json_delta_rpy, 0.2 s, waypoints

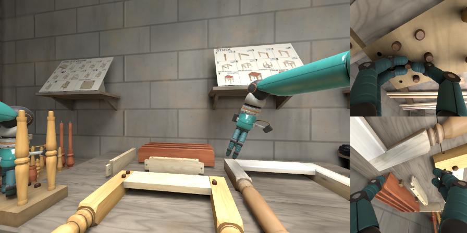R 731 -106 825, 23 28 -93, -93 36 -12, 98, tips 0 -58 145, 12 56 147, -12 57 147. L 462 598 716, -1 9 -100, -46 -89 -8, 6, tips 0 13 129, 12 -9 130, -12 -9 131. Base. Head 12 0. Camera 180 19 955, 98 21 -1, 21 -98 0

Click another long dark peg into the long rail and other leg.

{"right": {"position": {"x": -0.1, "y": 0.3, "z": -0.4}, "grip": 0.78, "thumb": {"thumb_x": 0.0, "thumb_y": -0.4, "thumb_z": -0.1}, "index": {"index_x": 0.0, "index_y": 0.4, "index_z": 0.0}, "middle": {"middle_x": 0.0, "middle_y": 0.4, "middle_z": 0.0}}, "left": {"position": {"x": 0.0, "y": 0.0, "z": 10.0}, "grip": 0.01, "thumb": {"thumb_x": 0.0, "thumb_y": -2.2, "thumb_z": -0.9}, "index": {"index_x": 0.0, "index_y": 2.0, "index_z": -0.8}, "middle": {"middle_x": 0.0, "middle_y": 1.9, "middle_z": -0.7}}}
